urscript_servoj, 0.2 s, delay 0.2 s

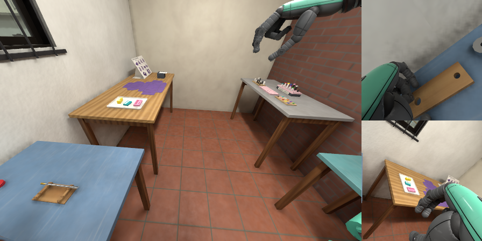R joints 90 82 -30 95 111 -87 -12, 434 -375 548, 28 20 -94, 77 54 35, 30, tips 15 24 124, 24 69 126, 6 69 125, -10 40 66, -22 39 59. L joints 44 81 -77 46 81 -27 52, 338 806 -4, 0 -1 -100, -37 -93 1, 30, tips 16 -16 107, 16 -78 107, 6 -44 75, -10 -40 66, -21 -39 60. Torso joints 238. Base. Head -19 27. Camera 145 -30 568, 78 -29 -56, -32 -95 4
servoj([1.5670, 1.4244, -0.5206, 1.6665, 1.9446, -1.5123, -0.2011]) # right
rq_move(174) # right
set_thumb([0.015, 0.024, 0.124]) # right
set_index([0.024, 0.069, 0.126]) # right
set_middle([0.006, 0.069, 0.125]) # right
set_ring([-0.010, 0.040, 0.066]) # right
set_little([-0.022, 0.039, 0.059]) # right
servoj([0.7744, 1.4124, -1.3418, 0.8078, 1.4058, -0.4750, 0.9027]) # left
rq_move(175) # left
set_thumb([0.016, -0.016, 0.107]) # left
set_index([0.016, -0.078, 0.107]) # left
set_middle([0.006, -0.044, 0.075]) # left
set_ring([-0.010, -0.040, 0.066]) # left
set_little([-0.021, -0.039, 0.060]) # left
set_torso([0.238])
set_base([0.000, 0.000, 0.0000])
set_head([-0.3266, 0.4740])

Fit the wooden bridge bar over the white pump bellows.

servoj([1.5677, 1.4234, -0.5206, 1.6666, 1.9438, -1.5130, -0.2004]) # right
set_index([0.023, 0.070, 0.126]) # right
set_ring([-0.010, 0.040, 0.065]) # right
set_little([-0.021, 0.039, 0.059]) # right
servoj([0.7737, 1.4096, -1.3427, 0.8059, 1.4026, -0.4735, 0.9061]) # left
rq_move(195) # left
set_thumb([0.017, -0.021, 0.106]) # left
set_index([0.016, -0.073, 0.107]) # left
set_ring([-0.010, -0.040, 0.065]) # left
set_little([-0.021, -0.039, 0.059]) # left
